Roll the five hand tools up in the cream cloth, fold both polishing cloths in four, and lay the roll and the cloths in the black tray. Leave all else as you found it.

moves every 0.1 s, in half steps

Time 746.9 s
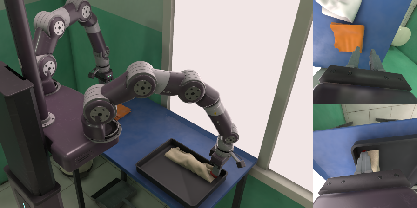C535 R567758488493599507438501422000e530645478 L437741613500600500427500568031e420621586

R510498490494500492500
R510498490493500491500
R510498490492502493500
R508498494493502495500
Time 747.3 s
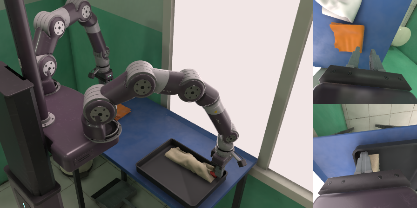C535 R570758486498600502437500422000e530645479 L437741613500600500427500568031e420621586

R505498496
hold
hold
hold
R496498498
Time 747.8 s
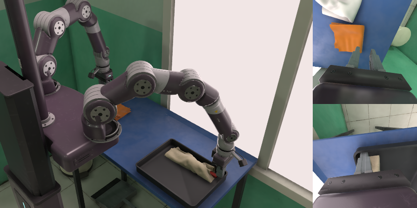C535 R571758486499600500437500422000e530645479 L437741613500600500427500568031e420621586

R498500497
R498502497499500498500
R499504498
R499506498
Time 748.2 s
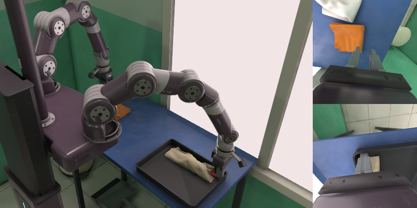C535 R571759485500600500437499422000e530646479 L437741613500600500427500568031e420621586

R499508498502498499500
R497508500
R497510500
R497498500
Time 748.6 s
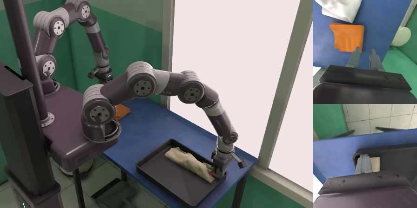C535 R571760485500600500438500422000e530647479 L437741613500600500427500568031e420621586

hold
hold
hold
hold
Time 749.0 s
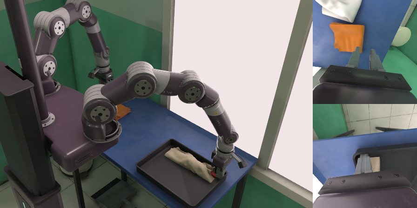C535 R571759485500600500438500422000e530646479 L437741613500600500427500568031e420621586

hold
hold
hold
hold
R497500500
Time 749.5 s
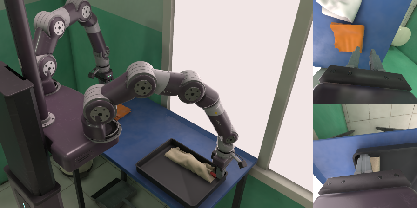C535 R571759485500600500438500422000e530646479 L437741613500600500427500568031e420621586

R496500501499502498500
R494500502
R492500503
R491502505
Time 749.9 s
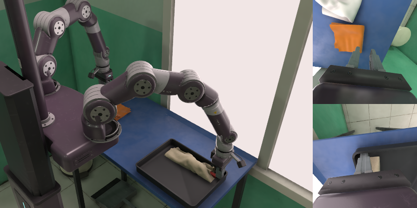C535 R570759486501600500437500423000e530646479 L437741613500600500427500568031e420621586

R491500505
R492498503
R496496501
R499496498
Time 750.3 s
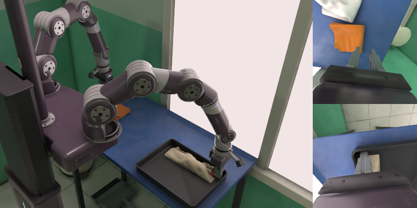C535 R569759487501600500437500422000e529645480 L437741613500600500427500568031e420621586

R502496496
R503496495
R503496495
hold
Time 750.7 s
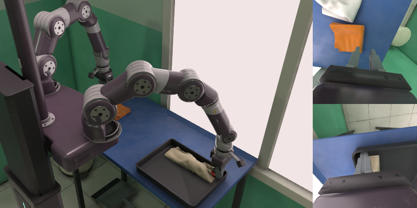C535 R570759486501600500437500422000e530645479 L437741613500600500427500568031e420621586

R500498497
hold
hold
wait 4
R498502501
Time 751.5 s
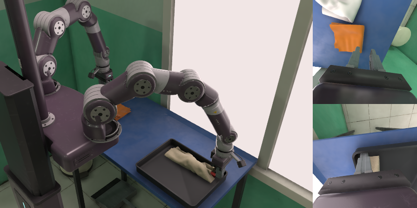C535 R570759486501600500437500422000e530646479 L437741613500600500427500568031e420621586

R498506501
R500506500501500502500
R499506498
R497506500
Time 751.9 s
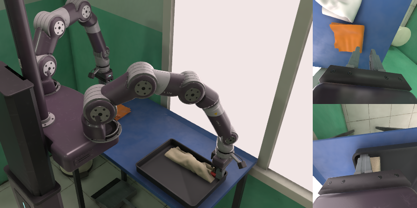C535 R571761486500600500437500422000e530647479 L437741613500600500427500568031e420621586

R498504501
hold
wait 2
R497498500
R496498501
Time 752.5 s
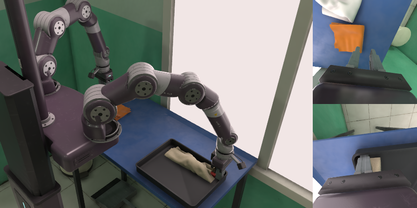C535 R571762486500600500437500422000e530648479 L437741613500600500427500568031e420621586

R492498503
R489498506
R489498506
R489498506
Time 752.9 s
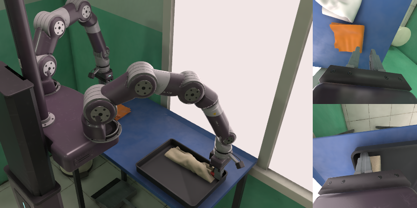C535 R569762487500600500437500422000e530648480 L437741613500600500427500568031e420621586

R488498507
R488498507
R489498506
R489498506
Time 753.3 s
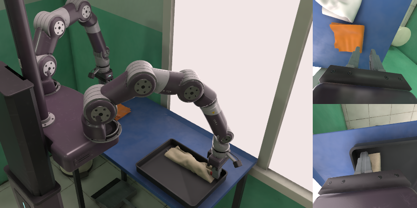C535 R567762488500600500437500422000e529647481 L437741613500600500427500568031e420621586

R488498507
R489498506
hold
hold
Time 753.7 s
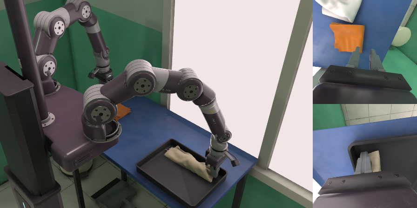C535 R565762490500600500437500422000e529646482 L437741613500600500427500568031e420621586

R497498500
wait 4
R498498501
hold
R496498501
R494498502
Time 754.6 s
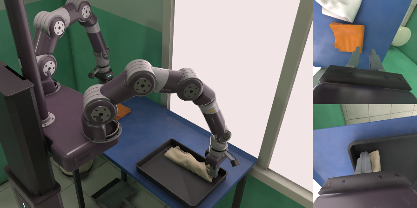C535 R565762490500600500437500422000e529646482 L437741613500600500427500568031e420621586

R492496503500498500500
hold
R494498502
R494498505
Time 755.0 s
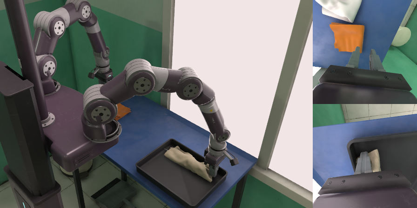C535 R564762491500600500437500422000e528646483 L437741613500600500427500568031e420621586

R494498505
R492498503
hold
R492498503
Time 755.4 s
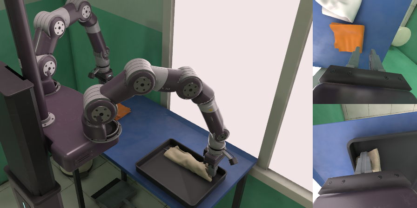C535 R564762491500600500437500422000e528645483 L437741613500600500427500568031e420621586

R492498503
R494498502
R496496501
R496496501
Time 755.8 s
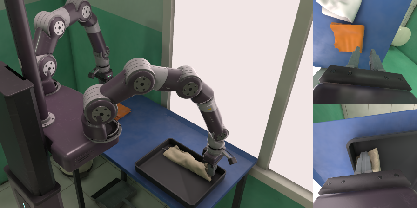C535 R563762492500600500438500422000e528645484 L437741613500600500427500568031e420621586

hold
hold
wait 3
R500498497499500498500 L507498492
R503498495499500498510 L516498482500500500496
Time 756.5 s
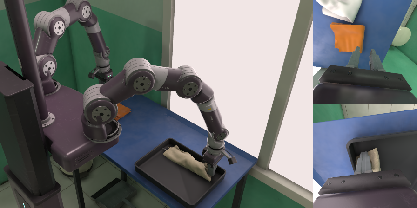C535 R563761492500600500437500422000e528645484 L438741612500600500427500568031e421621586

R508490494500500500507 L528498468
R508480491500502500500 L541496455500500500496
R505474493500502500505 L549496449
R502470496500500500511 L552498447499500498496
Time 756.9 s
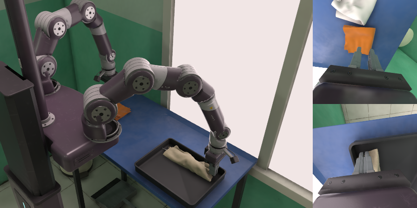C535 R565758490500600500437500423006e528643483 L446740604500600501427499568024e427620580

R499468498 L552498447
R496468501500500500507 L551498445499500498496
R492470503 L552498444
R488474504500500500506 L554498445499500498496
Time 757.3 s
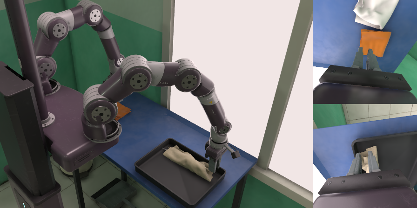C535 R564752491500600500437500422022e526637483 L458740592500600501427499568016e435620573

R482482509 L552496447
R474488513500502500506 L551496445
R474492515 L551498445
R471496515500502500506 L551500445499500498497
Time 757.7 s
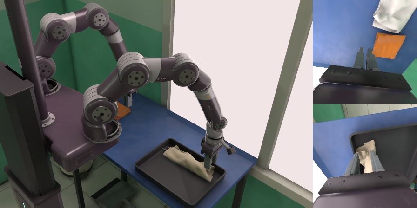C535 R560749493501600500436500423034e524633484 L470740580500600501427499568012e442620564

R471498515 L548502442
R474496515501502502506 L547504440
R472496517 L546504441
R472496517500502500506 L547502440
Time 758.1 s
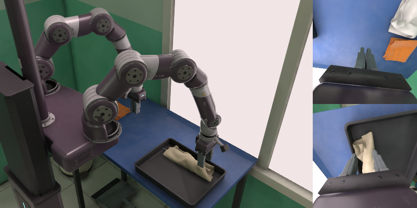C535 R554749496500600500435500424046e522631487 L481741568500600501427499568007e448622555

R471496515 L547502440
R471496515500502500505 L547502443497500500493
R471498515 L547502443
R474498515500502500507 L547504440
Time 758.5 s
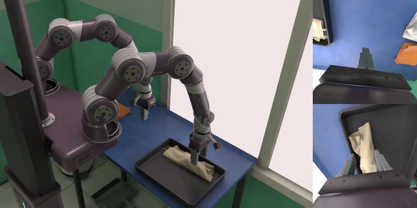C535 R549749500501600500434500425057e519629490 L491741555499600500427499568000e454626547

R474498515 L547504440
R473498514500502500500 L547504443
R476506511 L547508446
R483514508 L543512451
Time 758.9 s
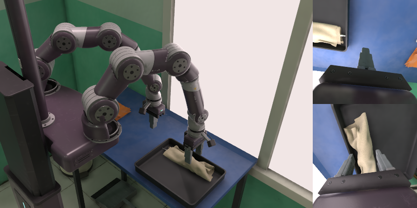C535 R544750503501600499433500426064e517629492 L502743542499600500427499568000e459631539

R491514505 L533508464
R496510501501500502503 L521504478
L508502491
L500500497
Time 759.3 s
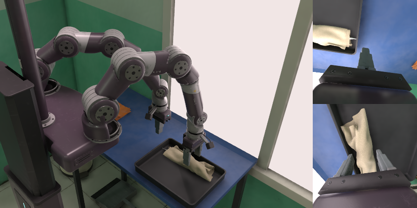C535 R543752503500600500433500426067e518631493 L507745537499600500427500568000e461635536

hold
L497498500
hold
R498498501
hold
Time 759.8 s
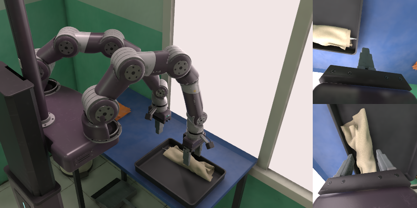C535 R543752503500600500433500426067e518631493 L507745537500600500427500568000e461635536

hold
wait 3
L496498501
hold
L496498501
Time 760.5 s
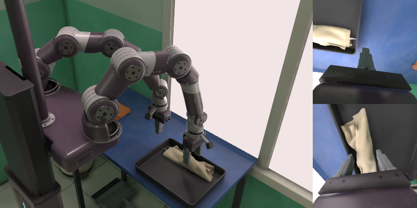C535 R543752503500600500433500426067e518631493 L507745537500600500427500568000e461635536

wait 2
R497498500
R497502500
R497506500
R497508500
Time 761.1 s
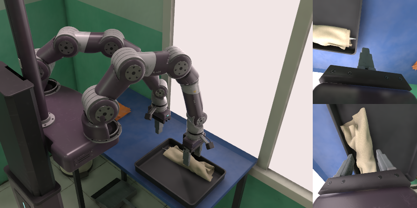C535 R543753503500600500433500426067e518632493 L507745537500600500427500568000e461635536

R497508500
R497508500
R497508500
R497510500
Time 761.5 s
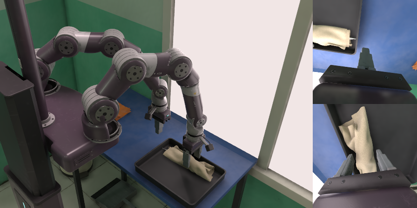C535 R543755503500600500433500426067e519634493 L507745537500600500427500568000e461635536

R497510500
R497508500
R497508500
R497508500
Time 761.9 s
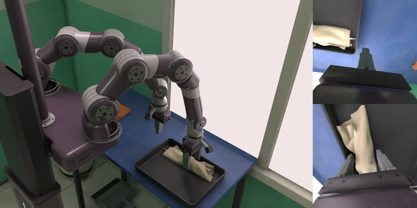C535 R543758503500600500433500426067e519636494 L507745537500600500427500568000e461635536

R497508500
R497508500
R497510500
R497510500
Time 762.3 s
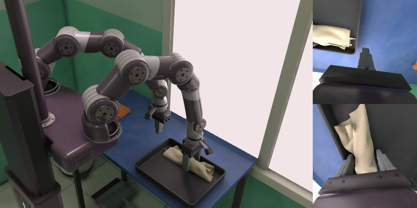C535 R543760503500600500433500426067e520638494 L507745537500600500427500568000e461635536

R497508500
R499506498
R499506498
R497502500
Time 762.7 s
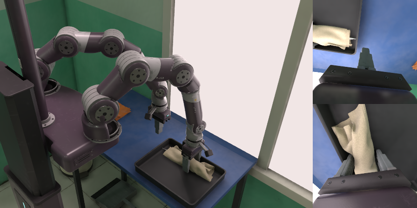C535 R543763503500600500433500426067e520640494 L507745537500600500427500568000e461635536

hold
hold
R497498500499500498497
hold
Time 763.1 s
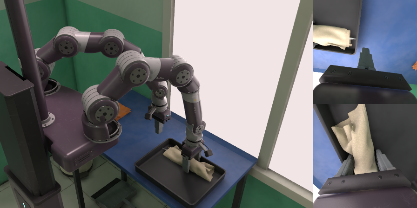C535 R543763503500600500433500426066e520640494 L507745537500600500427500568000e461635536

R498498501500500500497
R498498501500500500497
R497498500500500500497
R497496500500500500497
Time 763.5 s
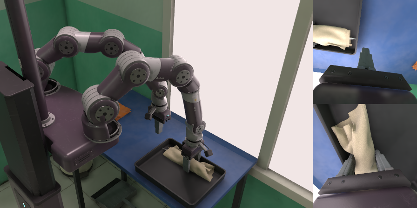C535 R543763503500600499433500426058e520640494 L507745537500600500427500568000e461635536

R497496500500500500497
R497498500
R497498500500500500497
hold
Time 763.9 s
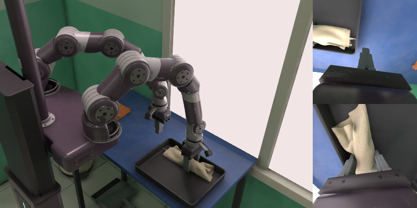C535 R543763503500600499433500426054e520640494 L507745537500600500427500568000e461635536

R497498500500500500497
hold
hold
R497498500500500500497
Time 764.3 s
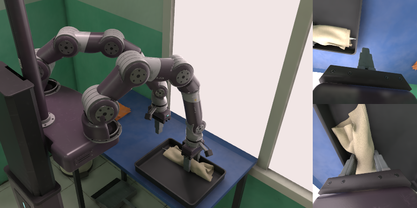C535 R543763503500600500433500426051e520640494 L507745537500600500427500568000e461635536

hold
R497498500500500500497
hold
hold
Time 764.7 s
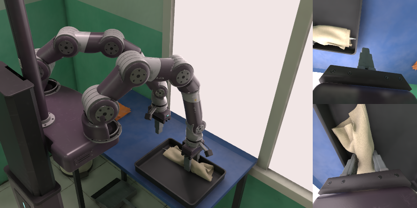C535 R543763503500600500433500426045e520640494 L507745537500600500427500568000e461635536

R497498500500500500497
hold
R497498500500500500497
hold
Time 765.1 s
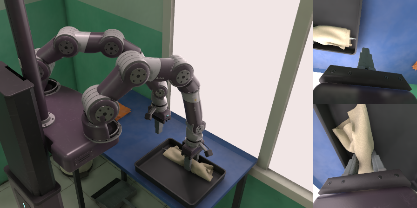C535 R543763503500600500433500426039e520640494 L507745537500600500427500568000e461635536

hold
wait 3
R498498501500500497497
hold
R497498500500502500497
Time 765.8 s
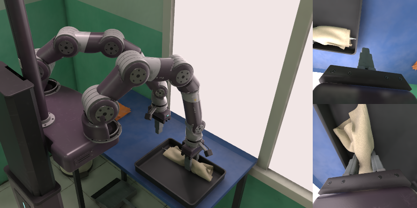C535 R543763503501600500433500426035e520640494 L507745537500600500427500568000e461635536

hold
R497498500500500500497
hold
R497498500500500500497
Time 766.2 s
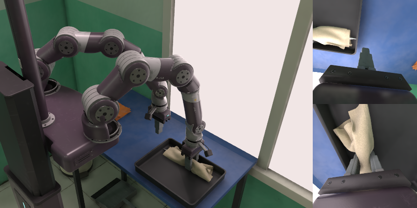C535 R543763503500600500433500426032e520640494 L507745537500600500427500568000e461635536

hold
R498498501500500500497
hold
R497498500500500500497
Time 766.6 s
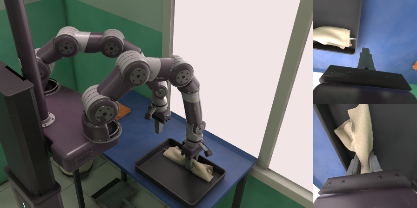C535 R543763503500600500433500426027e520640494 L507745537500600500427500568000e461635536

hold
R499498498500500500497
hold
hold
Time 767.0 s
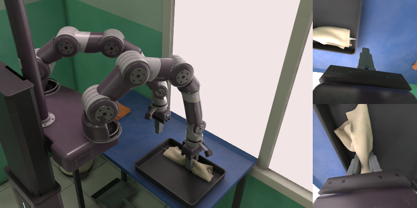C535 R543763503500600500433500426027e520640494 L507745537500600500427500568000e461635536

R498498501
hold
hold
hold
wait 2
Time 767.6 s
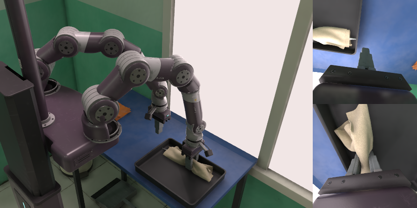C535 R543763503500600500433500426027e520640494 L507745537500600500427500568000e461635536

hold
hold
hold
hold
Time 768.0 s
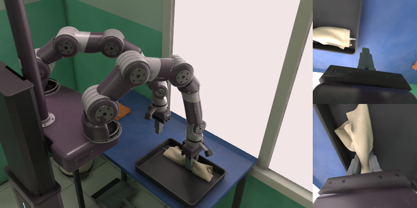C535 R543762503500600500433500426027e520640494 L507745537500600500427500568000e461635536

hold
hold
R499498498
R502498496
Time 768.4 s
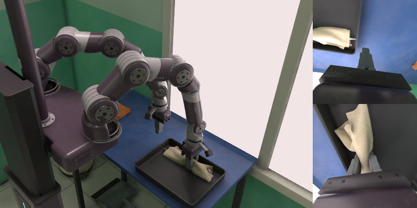C535 R543762503500600500433500426027e520640494 L507745537500600500427500568000e461635536

R505498493
R508498494
R508498494
R507498492
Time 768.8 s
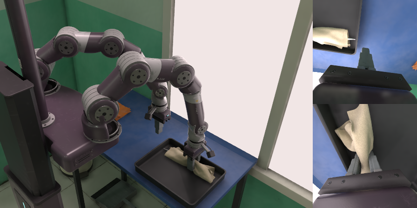C535 R545762502500600500433500426027e521640493 L507745537500600500427500568000e461635536

R507498492
R508498494
R508498494
R507498492
